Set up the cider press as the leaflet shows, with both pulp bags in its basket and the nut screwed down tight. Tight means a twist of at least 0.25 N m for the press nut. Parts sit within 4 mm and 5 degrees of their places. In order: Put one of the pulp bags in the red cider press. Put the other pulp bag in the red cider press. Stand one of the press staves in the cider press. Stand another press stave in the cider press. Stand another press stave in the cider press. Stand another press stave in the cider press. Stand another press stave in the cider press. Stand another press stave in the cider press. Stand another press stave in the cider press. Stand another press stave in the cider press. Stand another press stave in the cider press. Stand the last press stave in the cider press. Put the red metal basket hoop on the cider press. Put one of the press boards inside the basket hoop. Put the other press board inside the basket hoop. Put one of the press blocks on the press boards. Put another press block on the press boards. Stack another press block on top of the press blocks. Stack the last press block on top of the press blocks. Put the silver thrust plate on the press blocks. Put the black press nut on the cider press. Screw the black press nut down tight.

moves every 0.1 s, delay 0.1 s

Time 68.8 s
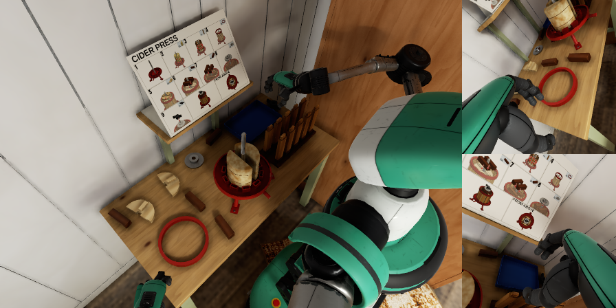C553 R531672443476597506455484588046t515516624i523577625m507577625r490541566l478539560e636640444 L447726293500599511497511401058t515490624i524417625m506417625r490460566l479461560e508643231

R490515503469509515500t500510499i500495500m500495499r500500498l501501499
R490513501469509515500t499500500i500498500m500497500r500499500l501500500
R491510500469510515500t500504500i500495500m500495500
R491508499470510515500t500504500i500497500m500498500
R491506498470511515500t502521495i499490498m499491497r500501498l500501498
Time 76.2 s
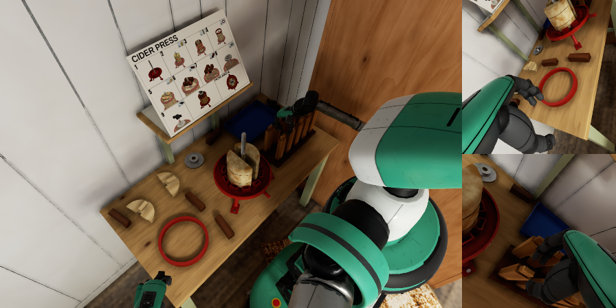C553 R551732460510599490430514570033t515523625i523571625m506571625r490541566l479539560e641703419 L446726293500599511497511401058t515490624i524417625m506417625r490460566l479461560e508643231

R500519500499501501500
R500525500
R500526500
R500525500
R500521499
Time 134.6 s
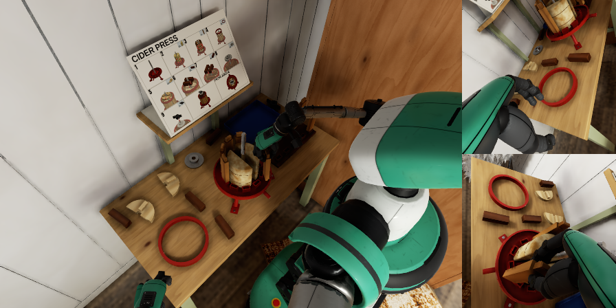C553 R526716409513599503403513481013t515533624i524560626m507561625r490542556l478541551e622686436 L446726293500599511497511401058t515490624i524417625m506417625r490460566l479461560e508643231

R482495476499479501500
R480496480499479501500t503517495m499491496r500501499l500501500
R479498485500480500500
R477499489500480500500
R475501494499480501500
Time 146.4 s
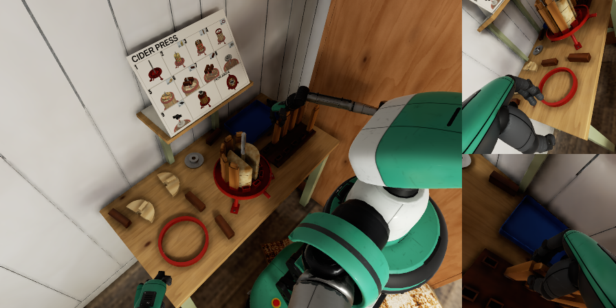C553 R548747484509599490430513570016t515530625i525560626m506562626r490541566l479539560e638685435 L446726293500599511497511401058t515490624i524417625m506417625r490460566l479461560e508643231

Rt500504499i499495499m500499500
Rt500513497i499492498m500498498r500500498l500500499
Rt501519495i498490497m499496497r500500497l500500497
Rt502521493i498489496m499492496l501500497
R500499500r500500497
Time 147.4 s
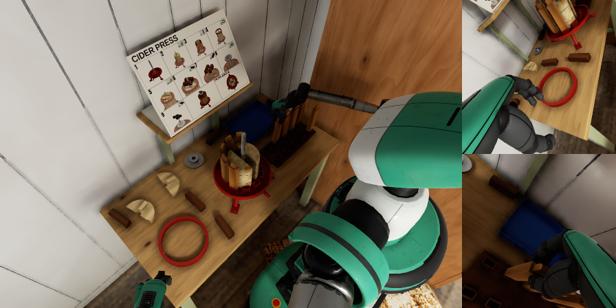C553 R548741484509599490429513569013t514532624i524559626m506561625r490540560l479539555e639683436 L446726293500599511497511401058t515490624i524417625m506417625r490460566l479461560e508643231

R501482490500488500500t503519494r500501497l500501498
R501486486500484500500
R500487483499481500500
R500489481499479499500r499501499l500501499
R500490481500479500500
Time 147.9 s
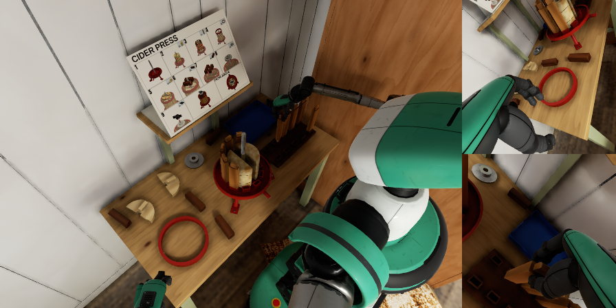C553 R549733477511599493413513548013t514532624i524559626m506561625r490541557l479540552e643679436 L446726293500599511497511401058t515490624i524417625m506417625r490460566l479461560e508643231

R500491480500479500500
R500492479499480500500r500501499l500501499
R499492478499480500500
R499492478500480500500
R498492476500479500500
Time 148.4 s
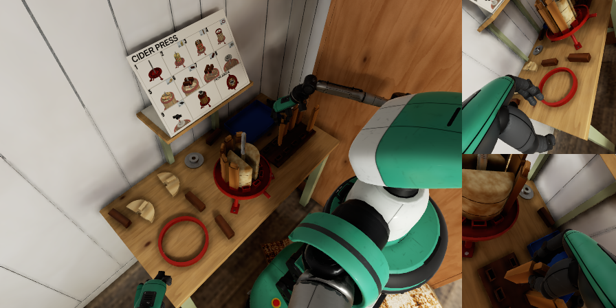C553 R549728466513599498401513511013t514532624i524559626m506561625r490542556l478542551e645678436 L446726293500599511497511401058t515490624i524417625m506417625r490460566l479461560e508643231

R497492475499479500500
R495492473499480500500
R495492472499480500500
R494492470499480500500
R493492469499480500500
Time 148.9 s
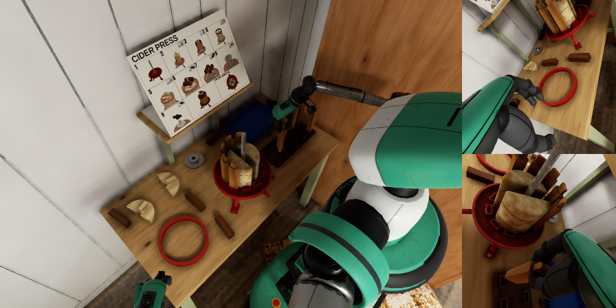C553 R547724454513599502403513478013t514532624i524559626m506561625r490542556l478542551e644678437 L446726293500599511497511401058t515490624i524417625m506417625r490460566l479461560e508643231

R491492468499479500500
R491492468499479500500
R490493467499479501500
R489494467499480501500e484503502
R487494467499480500500
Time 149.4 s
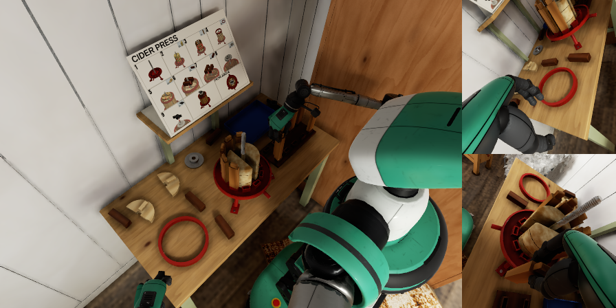C553 R542721437510599505417512445013t514532624i524559626m506561625r490542556l478542551e637681437 L446726293500599511497511401058t515490624i524417625m506417625r490460566l479461560e508643231

R486494467500480500500
R486496468499480500500
R485497469499480500500
R484498471499479500500t503518495i498487495r500501500
R483498472499479501500
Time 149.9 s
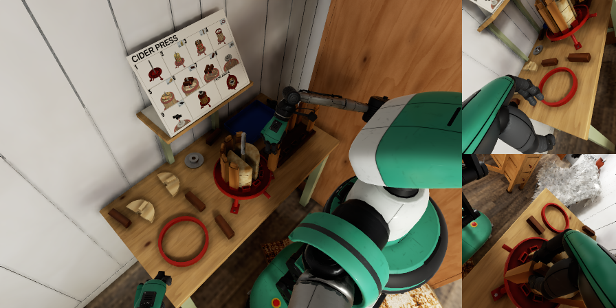C553 R535719421508599508442511419013t514532624i524559626m506561625r490543556l478542551e623684437 L446726293500599511497511401058t515490624i524417625m506417625r490460566l479461560e508643231

R481499474499480501500
R480499476499480500500
R479500479500480500500
R478501482500480500500
R477501485500480501500
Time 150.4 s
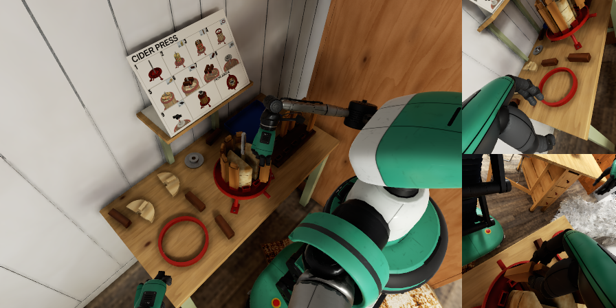C553 R525719409504599509475510404013t514531625i524558626m506560625r490543556l478542551e605685434 L446726293500599511497511401058t515490624i524417625m506417625r490460566l479461560e508643231

R475501488500480501500
R474500493501480501500
R475501497501482501500
R479501500501486501500
R484501501500490501500
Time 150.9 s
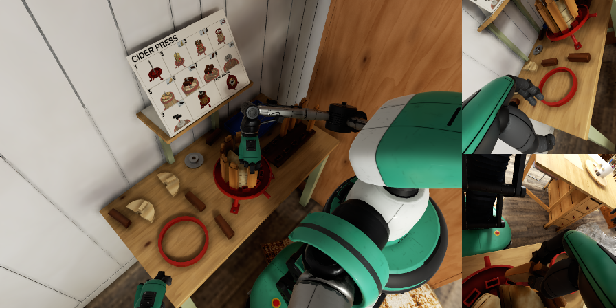C553 R512720405500599511508510401013t514531625i524558626m506560625r490543556l478542551e587681428 L446726293500599511497511401058t515490624i524417625m506417625r490460566l479461560e508643231

R491499502500494500500t504519494m500493497
hold
hold
R501500500501500501500
hold
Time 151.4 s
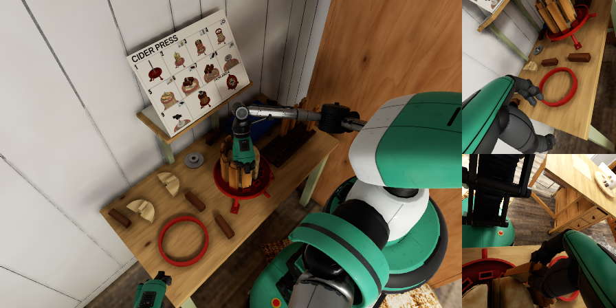C553 R509720405499599511515511402013t515531625i524559626m506560625r490543556l478542551e584680427 L446726293500599511497511401058t515490624i524417625m506417625r490460566l479461560e508643231

hold
R500505500501505499500
R500511501502508498500
R501509501
hold
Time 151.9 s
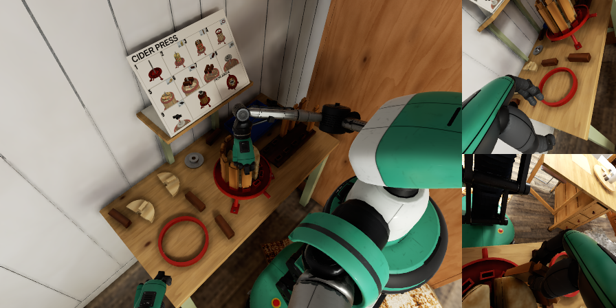C553 R509723405501599513509513401013t515531625i524559626m506560625r490543556l478542551e585681427 L446726293500599511497511401058t515490624i524417625m506417625r490460566l479461560e508643231

R500500500500501500500
hold
hold
hold
hold
R501500500500499501500
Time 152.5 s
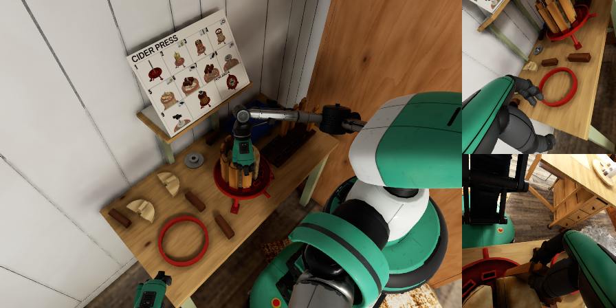C553 R509723405501599513508513401013t515531625i524559626m506560625r490543556l478542551e585681427 L446726293500599511497511401058t515490624i524417625m506417625r490460566l479461560e508643231

R501502500
R501503500
R501504500
R500504500i497486495m500494498
R500505500
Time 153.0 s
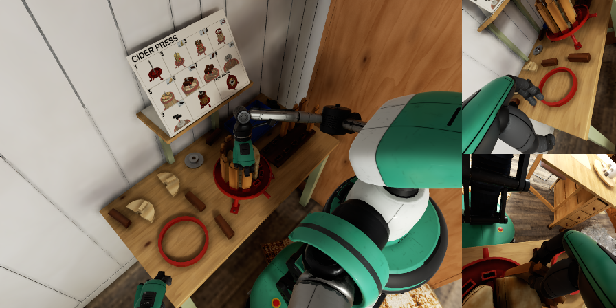C553 R509725405500599513509513401013t515531625i524559626m507561625r490543556l478542551e586682427 L446726293500599511497511401058t515490624i524417625m506417625r490460566l479461560e508643231

R500505500
R501505500
R500505500
R500506500
R500506499
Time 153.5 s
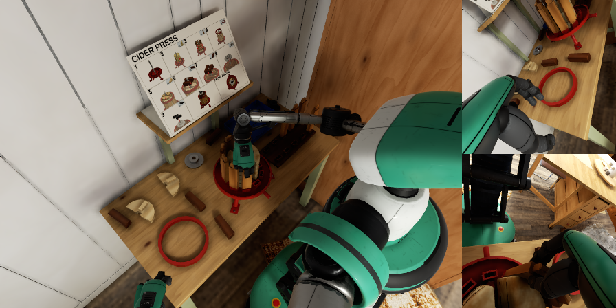C553 R509728405500599513509513401013t515531625i524558626m507561626r490543556l478542551e586683426 L446726293500599511497511401058t515490624i524417625m506417625r490460566l479461560e508643231

R501506499
R501505500
hold
R500499500
hold
hold
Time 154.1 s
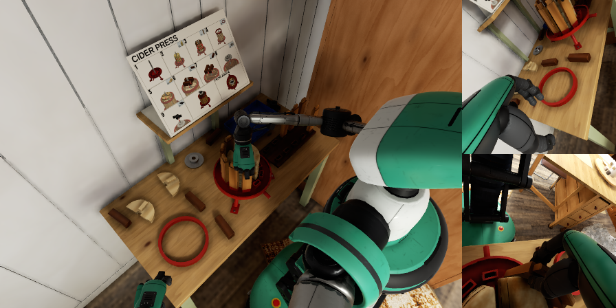C553 R510729405500599513509513401013t515531625i524558626m507561626r490543556l478542551e586684426 L447726293500599511497511401058t515490624i524417625m506417625r490460566l479461560e508643231

R500500500
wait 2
Rt504514496i498490496m499495498
Rt501505499i499496499m500498499
R500500501t500499500i500501500m500501500
Rt500499500i500501500m500502500
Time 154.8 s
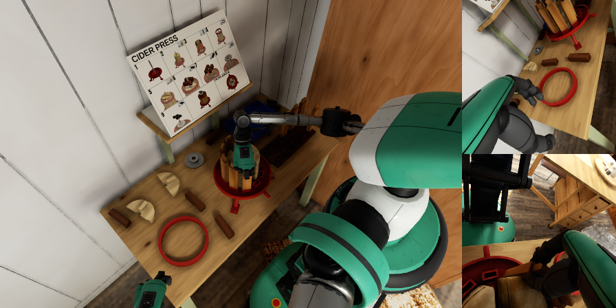C553 R509729405500599513509513401015t515530625i524559626m507561626r490543556l478542551e586684426 L446726293500599511497511401058t515490624i524417625m506417625r490460566l479461560e508643231

Rt500499500i500502500m500502500
Rt500498500i500502500m500503500
Rt500495500i500507500m500505500r500499501l500499501
Rt500493499i500510499m500507500r500500503
Rt500496499i500508499r500499505l501498505
Ri500504499r500497505l501499503
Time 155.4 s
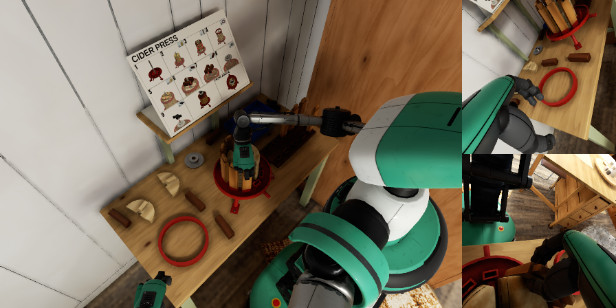C553 R509729405500599513509513401029t515524625i524568626m507568626r490543558l478541552e586684426 L446726293500599511497511401058t515490624i524417625m506417625r490460566l479461560e508643231

Rr500498505l501499506
Rr500499504l500499504
R500498500l500499504
R500492500r500500502l500500502
R500483500
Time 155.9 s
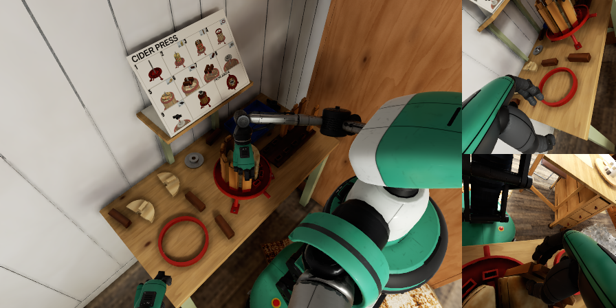C553 R509729405500599513509513401032t514523624i524570625m507570626r490541565l478539559e586683426 L446726293500599511497511401058t515490624i524417625m506417625r490460566l479461560e508643231

R500474500r500500501
R500469500
R502471502500502500500
R505476505500504499500
R510480513500508500500
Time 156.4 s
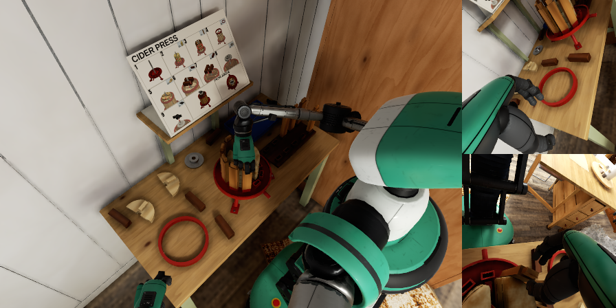C553 R510716406500599513507513401032t514523624i524570625m507570626r490540566l478539559e586679428 L446726293500599511497511401058t515490624i524417625m506417625r490460566l479461560e508643231

R515483520499512500500
R521486527499516500500
R524489530499519500500
R524492531499520500500
R523494531499520500500
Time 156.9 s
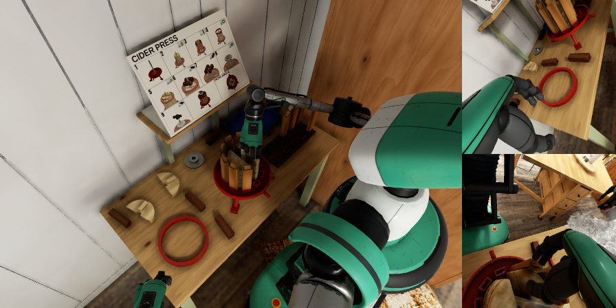C553 R519708418503599511482512402032t514523624i524570625m507570626r490540566l478539559e600680435 L446726293500599511497511401058t515490624i524417625m506417625r490460566l479461560e508643231

R523496530499520500500e535498511
R523497530499520500500
R522498530499519501500
R521499530499519501500
R520500529499519501500
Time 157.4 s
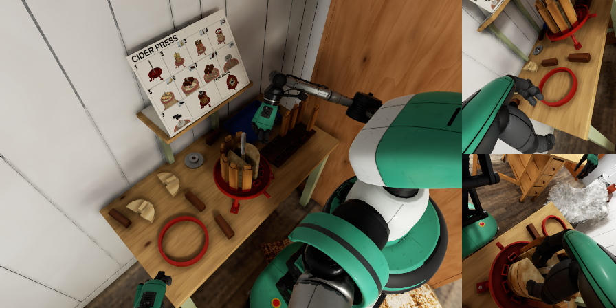C553 R531707435506600507446509416032t514523624i524570625m507570626r490540566l478539559e618679439 L446726293500599511497511401058t515490624i524417625m506417625r490460566l479461560e508643231

R519501528499520500500
R519502528500520500500
R518503528500520501500
R517504527500519501500
R516504526500519501500
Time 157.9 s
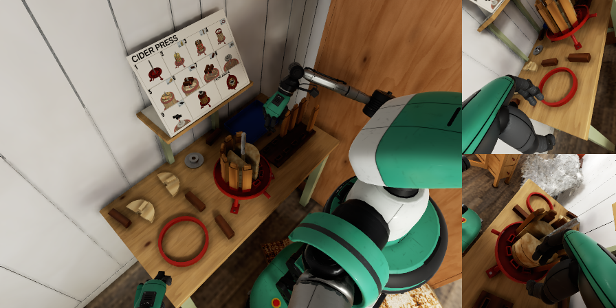C553 R540708447506600504423508437032t514523624i524570625m507570626r490540566l478539559e632678439 L446726293500599511497511401058t515490624i524417625m506417625r490460566l479461560e508643231

R515505526500520501500
R514506525500520501500
R513507524500520501500
R512507524500519501500
R512508524500519501500
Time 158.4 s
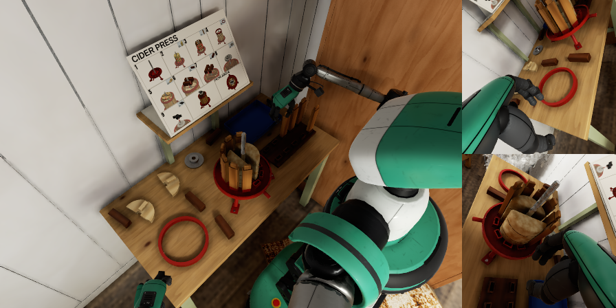C553 R548711461506600501405506471032t514523624i524570625m507570626r490540566l478539559e642676438 L446726293500599511497511401058t515490624i524417625m506417625r490460566l479461560e508643231

R511509523500520501500
R511509523501520501500e516493497
R510509523501520501500e515492497
R510510522501520501500
R510511522501519502500
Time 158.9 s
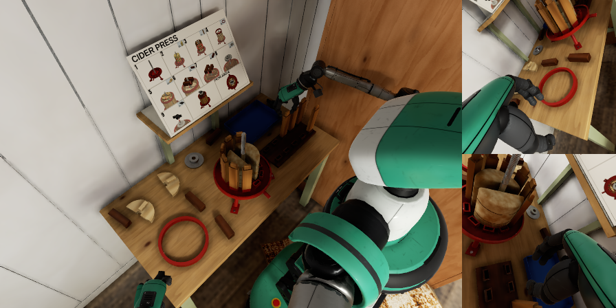C553 R552716472504600499400504502032t514523624i524570625m507570626r490540566l478539559e650673436 L446726293500599511497511401058t515490624i524417625m506417625r490460566l479461560e508643231

R509511522501519502500
R509512522501520501500
R508512521501520501500
R508513520501520501500
R507514520501520501500
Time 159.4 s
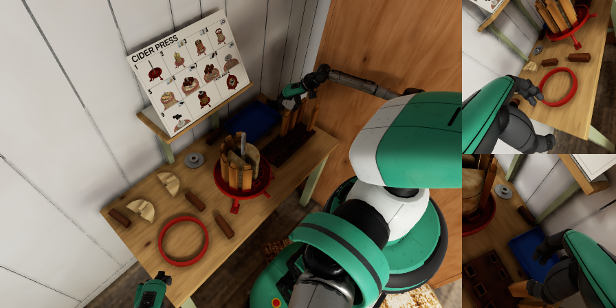C553 R557722483502600499407502536032t514523624i524570625m507570626r490540566l478539559e653673435 L446726293500599511497511401058t515490624i524417625m506417625r490460566l479461560e508643231

R507515520501519501500
R506515519501519501500
R505515518501518500500
R503513514501515500500
R503510511501511500500
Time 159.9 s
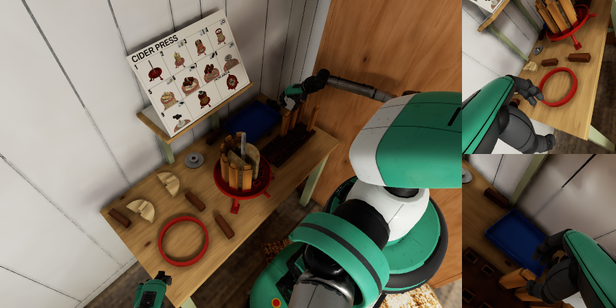C553 R560729493501600499424501565032t514523624i524570625m507570626r490540566l478539559e651676434 L447726293500599511497511401058t515490624i524417625m506417625r490460566l479461560e508643231

R501505506501506500500
hold
hold
hold
R500510500500500501500
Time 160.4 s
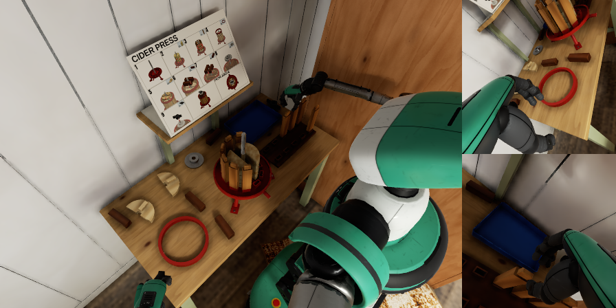C553 R560731495500600500429500570032t514523624i524570625m507570626r490540566l478539559e650677434 L446726293500599511497511401058t515490624i524417625m506417625r490460566l479461560e508643231

R500521500
R500528500499500501500
R500528500
R500526500500500501500
R500522500
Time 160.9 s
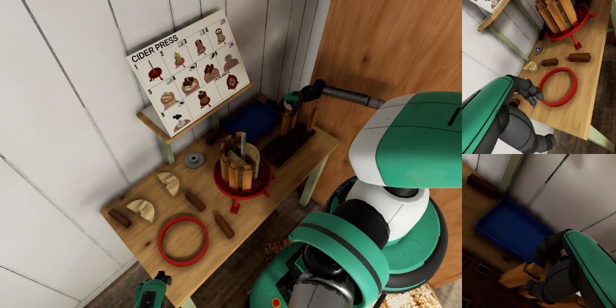C553 R560744495499600499429500570032t514523624i524570625m507570626r490540566l478539559e649681433 L446726293500599511497511401058t515490624i524417625m506417625r490460566l479461560e508643231

R500512500
R500505500
R500500500
hold
Rt501502500i500498500m500496499
Rt501505500i500496500m500494499
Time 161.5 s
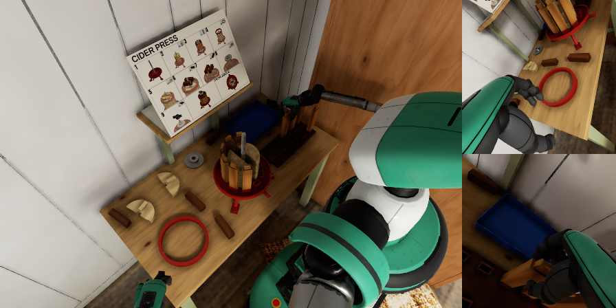C553 R560747495498600500429499571031t515523624i524570625m507569625r490540566l478539559e648683432 L446726293500599511497511401058t515490624i524417625m506417625r490460566l479461560e508643231

Ri500496500m500495500
Rt500504500i500496500m500496500
Rt500503500i500496500m500496500
Rt500503500i500496500m500495500
Rt500504500i500496500m500495500
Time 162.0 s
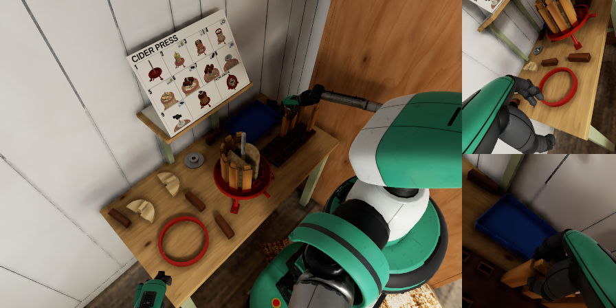C553 R560747495498600500429499571019t515529624i524564625m507562625r490540566l478539559e648683432 L446726293500599511497511401058t515490624i524417625m506417625r490460566l479461560e508643231

Ri500496500m500495500
Rt500499500i500495500m499500500
Ri500495500
Rt500506499i499499500m499497499
Rt501514497i499498499m500493498r500500498l501500498
